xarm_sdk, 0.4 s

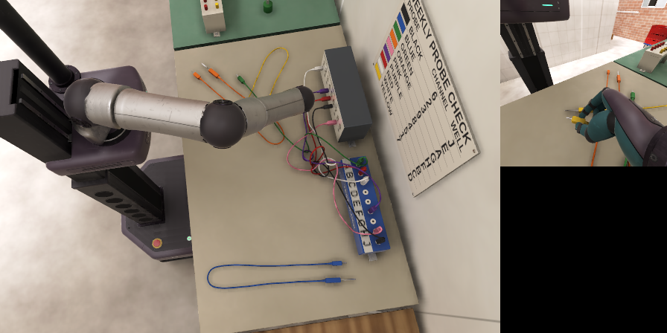R 418 26 68, -45 -34 -83, -59 80 0, 1, tips 15 35 124, 16 57 125, 7 45 63, -10 42 56, -22 42 51. Base. Camera 422 -490 1168, 0 33 -94, 99 -14 -5
arm.set_servo_cartesian([418.3, 26.3, 68.3, -179.8, -34.1, -143.7])
arm.set_gripper_position(12)
arm.move_thumb(15.2, 34.7, 124.1)
arm.move_index(15.9, 56.9, 125.5)
arm.move_middle(6.7, 45.1, 62.7)
arm.move_ring(-10.5, 42.5, 55.9)
arm.move_little(-21.9, 41.5, 50.9)
base.move(0.0, 0.0, 0.0)

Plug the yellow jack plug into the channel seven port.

arm.set_servo_cartesian([447.7, 42.4, 113.2, -180.0, -33.8, -179.0])
arm.set_gripper_position(0)
arm.move_thumb(17.0, 52.8, 117.5)
arm.move_index(19.1, 39.5, 118.1)
arm.move_middle(6.6, 45.0, 62.6)
arm.move_ring(-10.7, 42.7, 55.5)
arm.move_little(-21.4, 41.5, 50.9)
base.move(0.2, 0.1, 0.0)
